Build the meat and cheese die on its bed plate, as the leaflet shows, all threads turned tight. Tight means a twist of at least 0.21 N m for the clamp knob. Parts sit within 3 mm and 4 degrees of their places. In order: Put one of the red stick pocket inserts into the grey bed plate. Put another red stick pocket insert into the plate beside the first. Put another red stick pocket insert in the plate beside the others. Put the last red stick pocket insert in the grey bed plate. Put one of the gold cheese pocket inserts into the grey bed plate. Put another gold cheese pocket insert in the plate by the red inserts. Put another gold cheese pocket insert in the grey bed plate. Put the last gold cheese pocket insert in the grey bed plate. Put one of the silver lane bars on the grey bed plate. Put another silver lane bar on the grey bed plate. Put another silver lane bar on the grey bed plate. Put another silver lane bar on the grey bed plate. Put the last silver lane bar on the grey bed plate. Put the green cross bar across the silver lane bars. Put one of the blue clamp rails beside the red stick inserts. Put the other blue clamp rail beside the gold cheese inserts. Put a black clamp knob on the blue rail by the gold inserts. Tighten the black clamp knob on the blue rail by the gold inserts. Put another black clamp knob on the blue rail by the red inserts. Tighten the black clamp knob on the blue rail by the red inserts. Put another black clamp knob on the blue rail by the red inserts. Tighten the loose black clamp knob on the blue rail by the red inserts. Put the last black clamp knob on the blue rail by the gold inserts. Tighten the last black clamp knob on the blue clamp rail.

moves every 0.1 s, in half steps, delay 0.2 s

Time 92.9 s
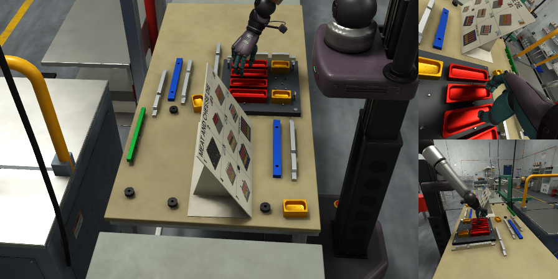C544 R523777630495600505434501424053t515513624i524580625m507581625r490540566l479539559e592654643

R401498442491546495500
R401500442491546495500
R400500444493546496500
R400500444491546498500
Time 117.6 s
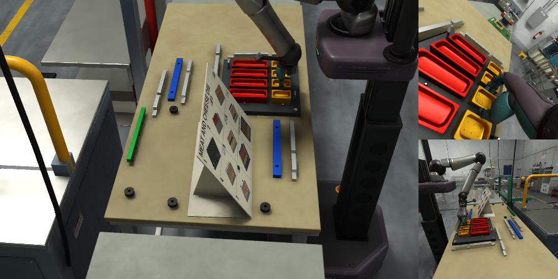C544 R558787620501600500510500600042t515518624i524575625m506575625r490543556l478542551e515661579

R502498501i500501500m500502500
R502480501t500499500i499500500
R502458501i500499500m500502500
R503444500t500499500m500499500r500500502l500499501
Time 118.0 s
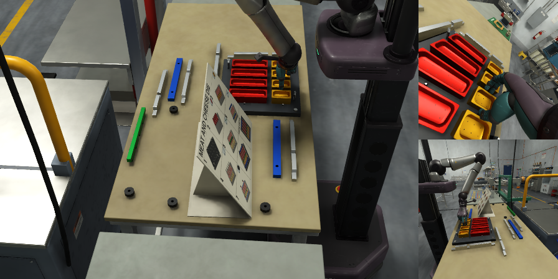C544 R558787620501600500510500600046t515516624i524578625m506577625r490542556l478542551e515661579

R503444500m500499500r500500504l500498504
R503460500t500501500r500499503l501497504
Rt500501500r500499506l501499505
Ri499500500r500500504
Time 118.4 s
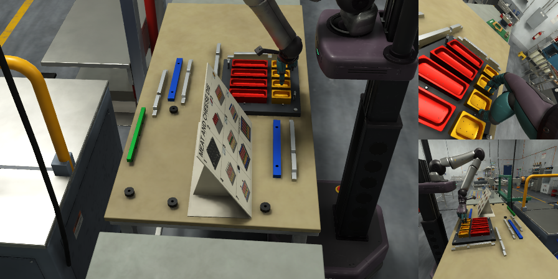C544 R558779620501600500510500600047t515515624i524577625m506577625r490542558l478541552e517652578

Rr500500504l500500503
hold
Rr500500502l500500502
Rr500500502
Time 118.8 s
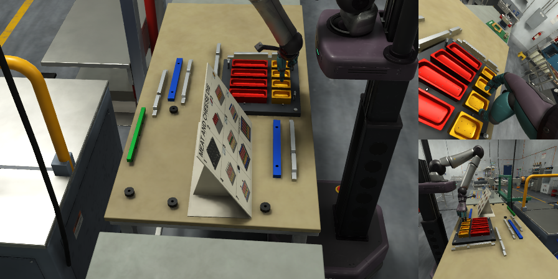C544 R558776620501600500510500600046t515516624i523577625m506577625r490541564l478539558e518649577

Rl501500501
Rt500498501i500504501m500497499
Rt500490502i498513502m499483490
Rt500480500i495522500m499469471
Rt500476498i494523497m500471460
Rt500481497i494515496m501486465
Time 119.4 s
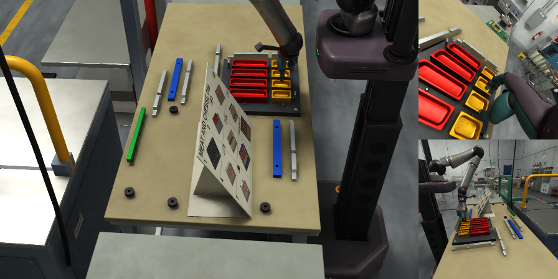C544 R558777620501600500510500600049t515513625i523582627m506572623r490541566l479539559e518649577

Rt500490498m501498480
Rm500499490
Rm500499495
hold
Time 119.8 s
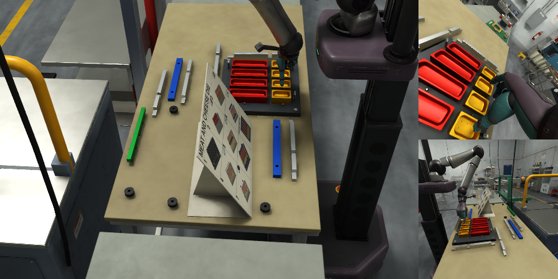C544 R558777620501600500510500600071t515488623i516605624m506545579r490541566l479539559e518649577

hold
R490498518t500504501i499492502
R475498537t500511501i499488502
R453498562t500508501
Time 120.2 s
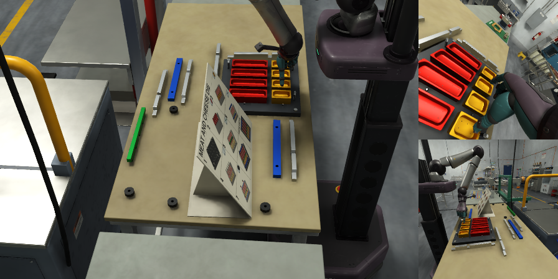C544 R558777620501600500510500600071t515488623i515605623m506544575r490541566l479539559e518649577

R436500582t500506500i500494500
R425500594t500505500
R421498601t500508501i501493501m500500499r500500499
R420498603t500503500i500499500m501500500r500499500
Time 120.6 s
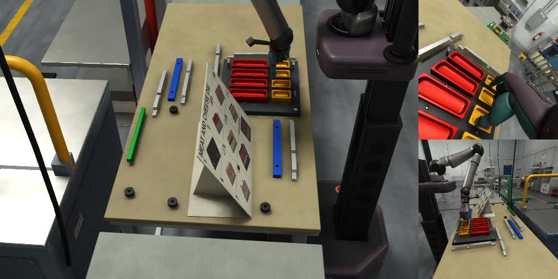C544 R550777631501600500510500600055t515498624i515593625m506544574r490541566l479539559e519647580

R419498604i500501500m501500500
R419498604m500500501
R419498602t500499500m499500500
R419498602
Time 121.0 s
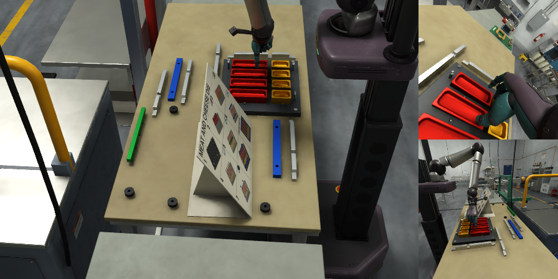C544 R536777648501600500510500600050t515502624i515591625m507544574r490540566l479539559e519646584

R419498602
R420498603502498501500
R420498603
R420498603
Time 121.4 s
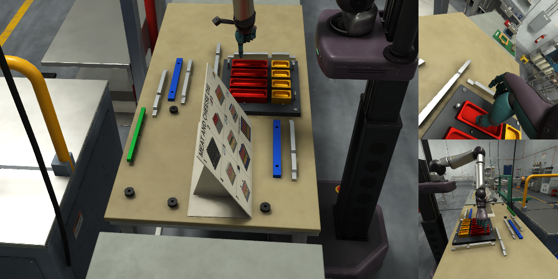C544 R522777666501600500510500600051t515502625i515592625m506544574r490540566l479539559e517653585

R420502600
R429520590
R442540572
R465550546
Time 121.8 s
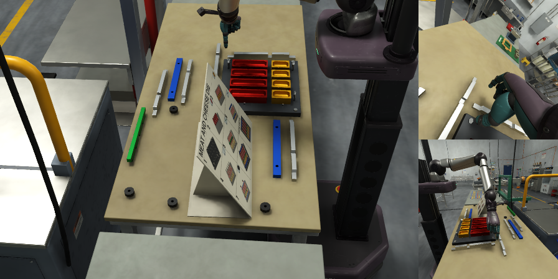C544 R508777683501600500509500600051t515502625i515592625m506544574r490540566l479539559e515664590

R483548522
R496530507
hold
R501504498
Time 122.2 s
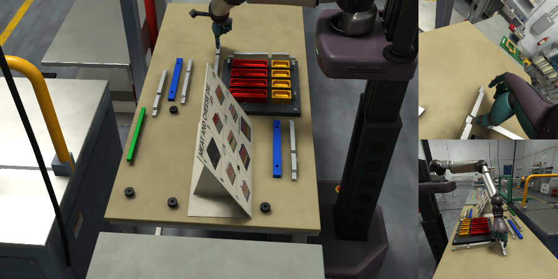C544 R501785691501600500509500600051t515502625i515592625m506544574r490540566l479539559e514677595

hold
hold
hold
R501516498
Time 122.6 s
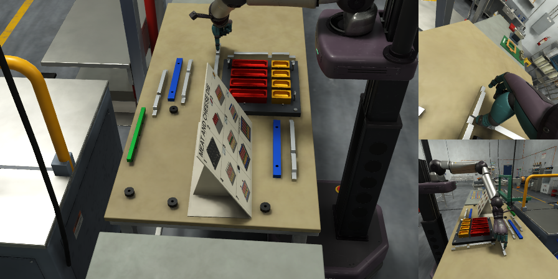C544 R501786691500600500509500600051t515502625i515592625m506544574r490540566l479539559e514679595

R500532497500498503500
R500544497
R500544497
R501530498500500500500
hold
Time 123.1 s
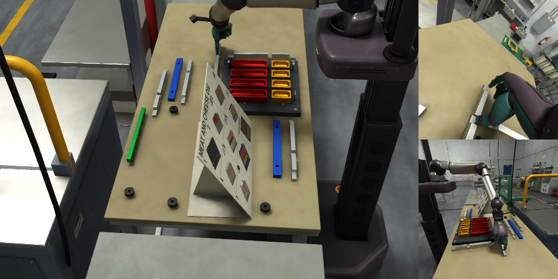C544 R501790691500600500508500600051t515502625i515592625m506544574r490540566l479539559e515682596

hold
Rt500499500i500495500
hold
Ri500495500
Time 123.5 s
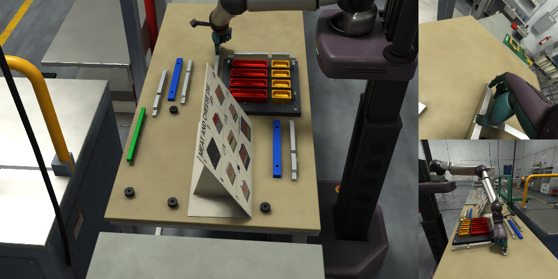C544 R501794691500600500508500600051t515502625i515592625m506544574r490540566l479539559e515686596

Ri500495500
Rt500499500i500495500
Ri500495500
Rt500505500i500496500
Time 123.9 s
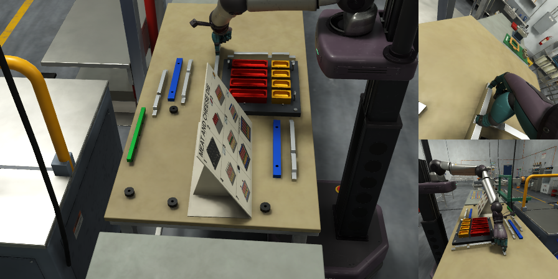C544 R501794691500600500508500600049t515501625i515586625m506544574r490540566l479539559e515686596

Rt501517500i501486499m500500497r500501498l500500498
Rt501529499i502475497r500500497
Rt502531498i503472495m501500497r500500497l501500497
R503494500t502531497i503470494m501500497r500500497
R503476500m500500497r500500497l501501498
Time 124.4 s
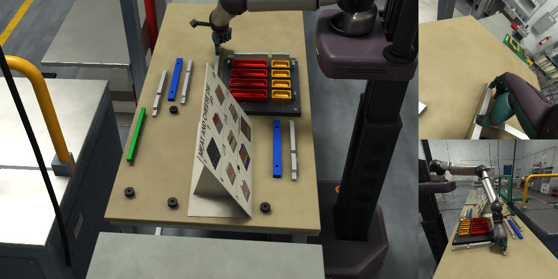C544 R501794691500600500508500600045t515503625i515583625m506544572r490540564l479539558e515686596

R503448500m500500497r500500497l500500498
R503412497m500500497r500500497l500500498
R506388490500504500500
R523396465499518502500m500500497r500501497l500501498
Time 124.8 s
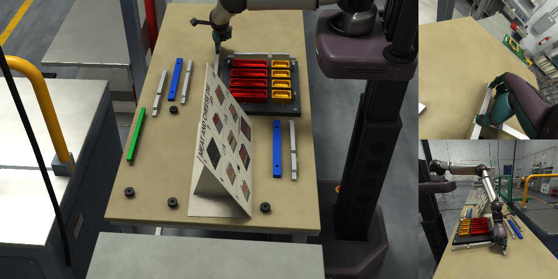C544 R501791691500600501509500600045t515503625i515583625m506544569r490540561l479540555e515683595

R541422435497532500500
R555456410497542500500m500500497l500501498
R559478400497546500500
R563492398498550499500t501531497m500501498r499501499l500501499
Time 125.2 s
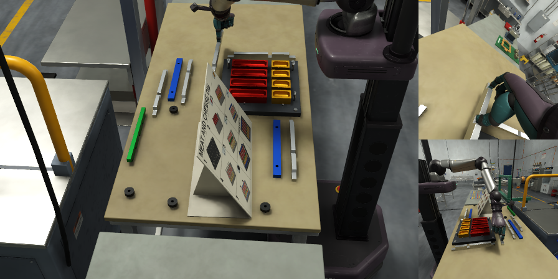C544 R504775686499600501517499599045t515503625i515583625m506544565r490541558l479540553e514671587

R565498400497550500500
R565500400497550500500
R565500400497550500500r500502499
R563500398497550500500
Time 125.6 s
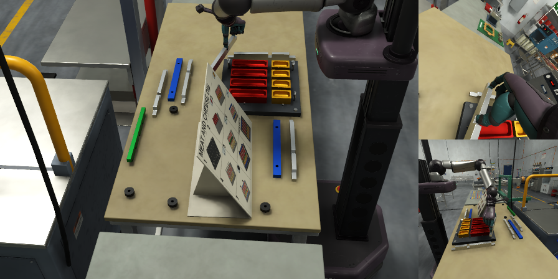C544 R514772669499600501543500590045t515503625i515583625m506545563r490541557l478541551e514673568

R563500398497550500500
R564500397497552500500
R566500398497552500500
R565500400497550500500
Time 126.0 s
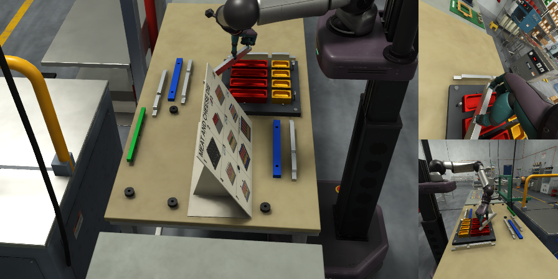C544 R524773651499600500567500574045t515503625i515583625m506545563r490543556l478542551e517675554

R565500400499550502500
R563500398499550502500
R563500398497550500500e527488452
R563498398497550500500e527480454
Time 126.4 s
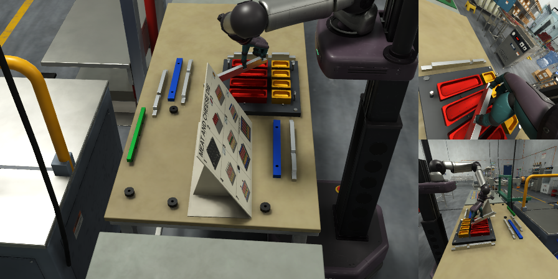C544 R535773634499600501586501551045t515504625i515583625m506545563r490543556l478542551e522674543

R565500400497550500500e525478463
R565498400499550502500e526472464
R562500403499548502500
R557508411499544502500
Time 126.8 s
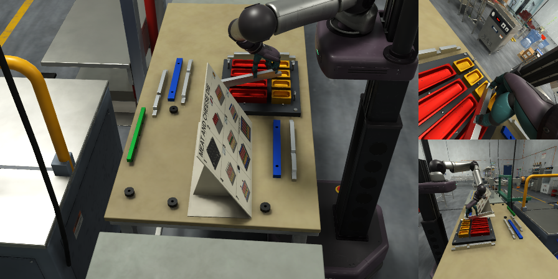C544 R545773616499600501597501524045t515504625i515583625m506545563r490543556l478542551e527671534

R548518425499538502500
R534528450499526502500
R519534472499516502500
R509528489
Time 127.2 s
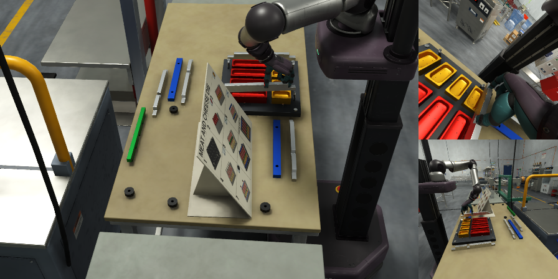C544 R555774601499600501600501497045t515504625i515583625m506545563r490543556l478542551e531668529

hold
hold
hold
hold
